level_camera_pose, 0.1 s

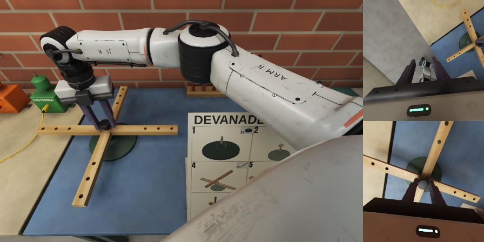R -253 410 354, 0 100 0, 98 0 21, 38. L -443 163 17, 0 100 0, 45 0 89, 54. Base. Head -31 48. Camera 508, 0 74 67, 100 0 0
R437602338500600500598500521038 L389541254500600500545500589054 B500500500 E500500

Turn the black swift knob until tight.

R437602338500600500598500521000
